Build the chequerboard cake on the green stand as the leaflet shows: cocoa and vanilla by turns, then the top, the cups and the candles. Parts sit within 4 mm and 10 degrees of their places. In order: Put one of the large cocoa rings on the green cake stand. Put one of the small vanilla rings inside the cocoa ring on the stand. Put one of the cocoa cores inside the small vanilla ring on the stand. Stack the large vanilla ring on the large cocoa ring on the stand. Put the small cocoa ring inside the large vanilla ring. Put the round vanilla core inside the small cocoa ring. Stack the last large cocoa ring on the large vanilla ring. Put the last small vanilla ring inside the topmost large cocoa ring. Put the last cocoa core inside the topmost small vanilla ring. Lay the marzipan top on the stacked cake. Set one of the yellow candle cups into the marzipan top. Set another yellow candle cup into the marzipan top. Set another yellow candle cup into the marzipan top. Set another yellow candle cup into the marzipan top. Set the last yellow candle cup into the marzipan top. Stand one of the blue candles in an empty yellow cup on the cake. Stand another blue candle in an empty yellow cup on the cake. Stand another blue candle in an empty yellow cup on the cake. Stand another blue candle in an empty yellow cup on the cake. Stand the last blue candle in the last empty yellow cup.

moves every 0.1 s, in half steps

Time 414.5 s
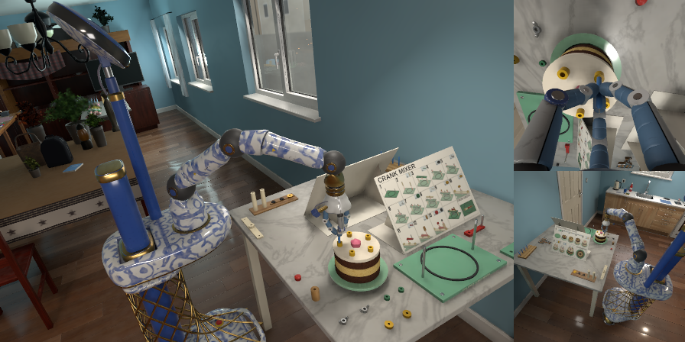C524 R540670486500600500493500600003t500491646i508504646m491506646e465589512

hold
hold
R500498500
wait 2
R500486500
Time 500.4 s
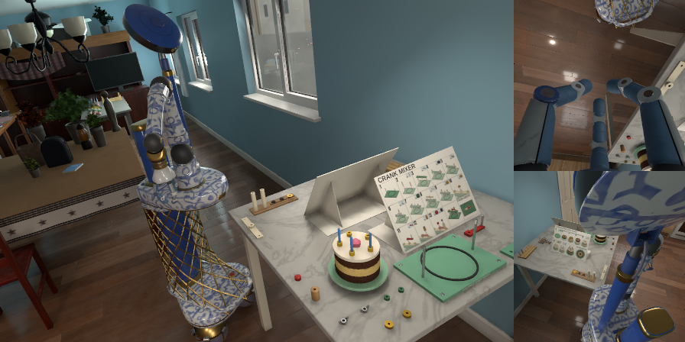C524 R383655558500600500599500515023t500481647i516510646m483510646e383552628

B497546438
B496543441
B496541443
B497540445
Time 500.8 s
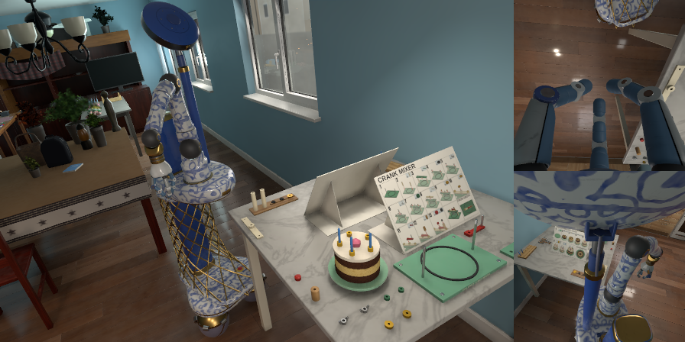C524 R376655574500600500600500497023t500481647i516510646m483510646e389552643

B497538449
B496537451
B497534455
B497531457
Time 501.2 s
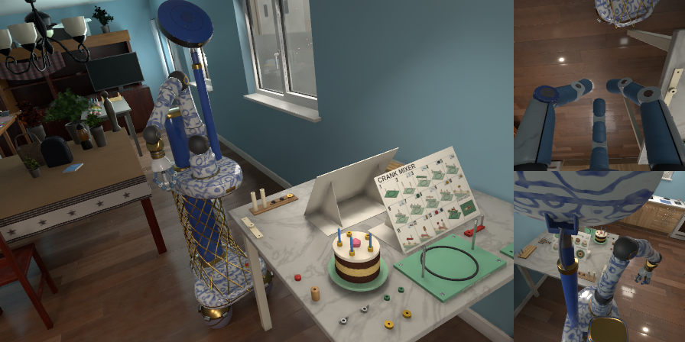C524 R373655588500600500598499482023t500481647i516510646m483510646e397552654

B497528461
B497526464
B498524467
B498521472
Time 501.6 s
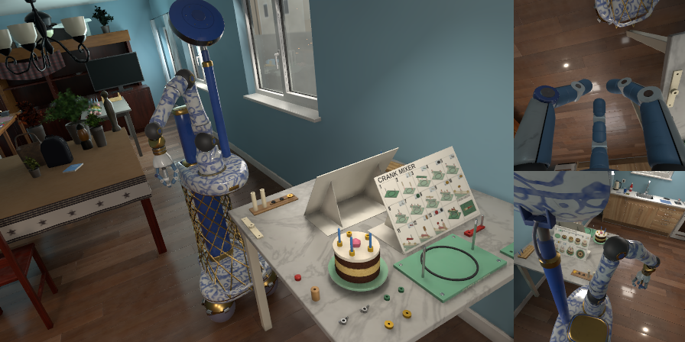C524 R372655598500600500596500471023t500481647i516510646m483510646e403552661

B498518475
B498516478
B498513482
B499510487
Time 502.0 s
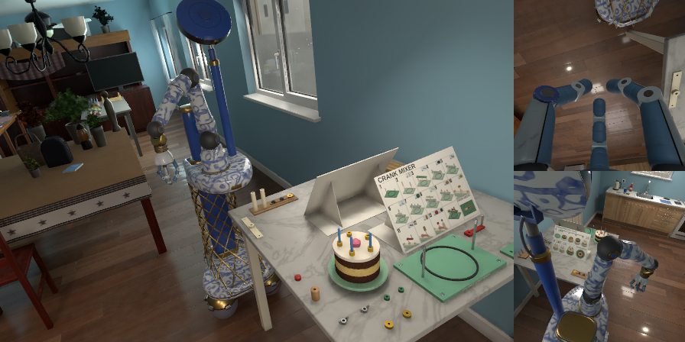C524 R372655604500600500594500465023t500481647i516510646m483510646e407552665

B499507490
B499504494
hold
hold
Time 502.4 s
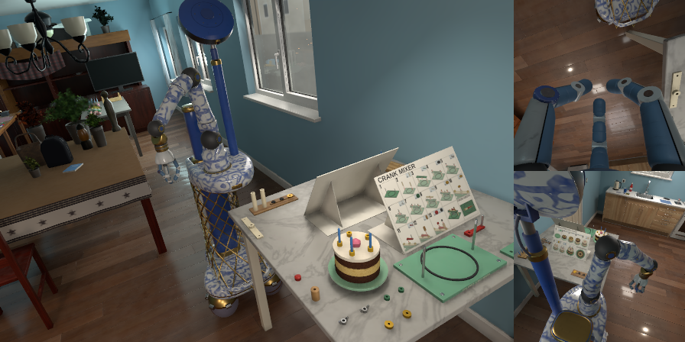C524 R372655606500600500593500463023t500481647i516510646m483510646e408552667

hold
B500502500
B501509500
B503517500
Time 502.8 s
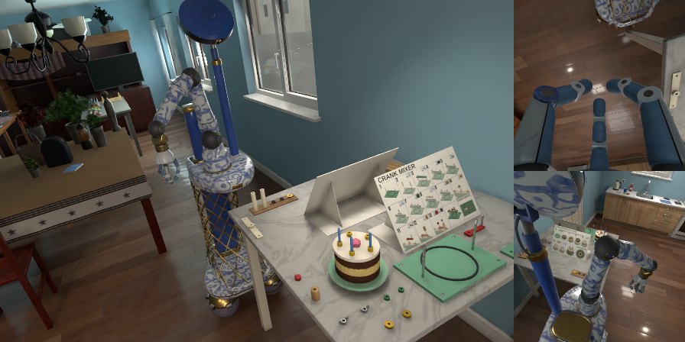C524 R373655607501600500593499463023t500481647i516510646m483510646e410552667

B505525500
B506533500
B506539500
B507545500
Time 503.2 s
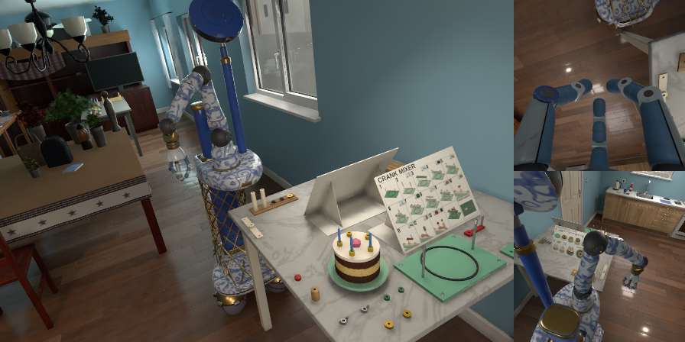C524 R387655610500600500593500463023t500481647i516510646m483510646e423552671

B508551500
B509555501
B509556501
B510558500
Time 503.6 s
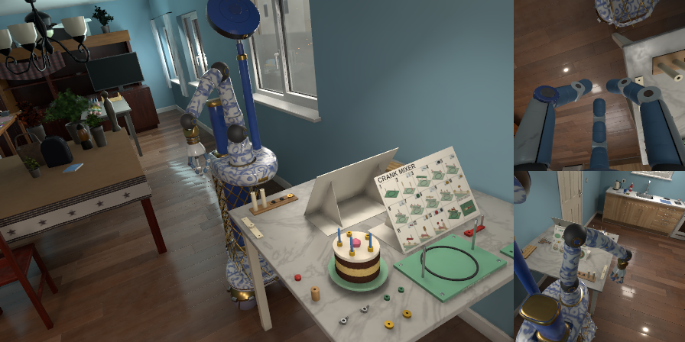C524 R409655617500600500593500463023t500481647i516510646m483510646e446552678

B510558500
B509557500
B508554500
B508549500
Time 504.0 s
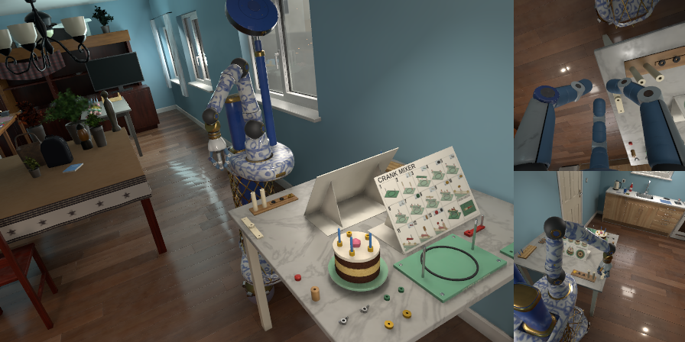C524 R433655624500600500593500463023t500481647i516510646m483510646e470552685

B507543500
B506537500
B505530501
B504522501
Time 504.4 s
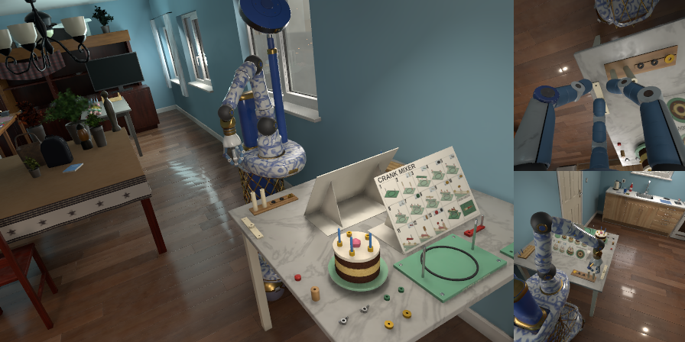C524 R450655629500600500593500463023t500481647i516510646m483510646e486552689

B502513500
hold
hold
hold
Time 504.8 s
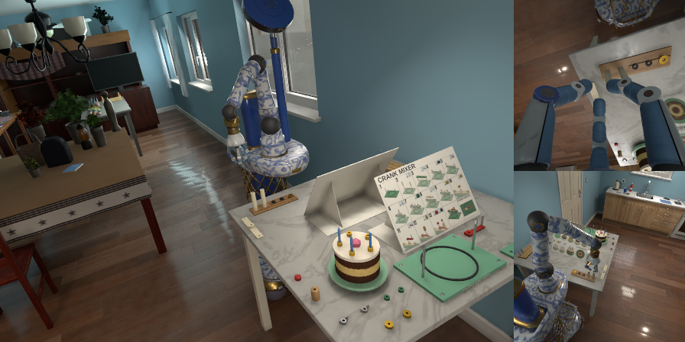C524 R453655630500600500593500463023t500481647i516510646m483510646e489552690

hold
hold
hold
R522502503
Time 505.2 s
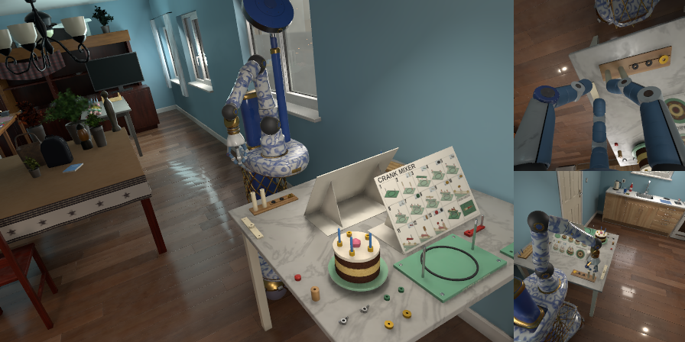C524 R453655630500600500593500463023t500481647i516510646m483510646e489552690

R548504507
R575508510
R593510511
R603510513
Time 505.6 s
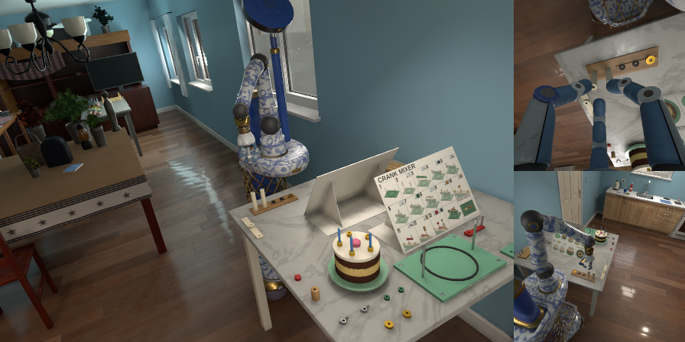C524 R467657632500600500593500463023t500481647i516510646m483510646e493551697

R607510514
R609512514
R609512514
R609512516502502496500
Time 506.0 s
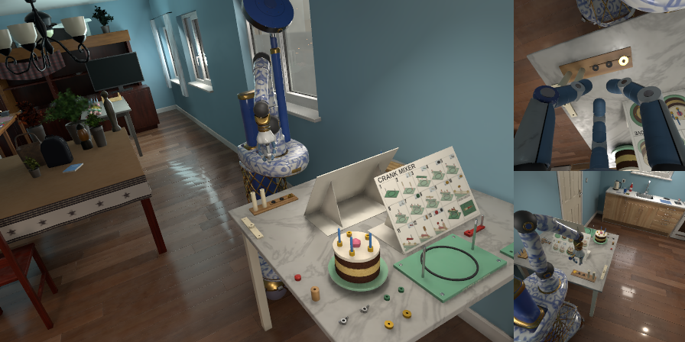C524 R491659636499600500593501463023t500481647i516510646m483510646e496551703

R609512518
R609512522
R609510524
R610510526
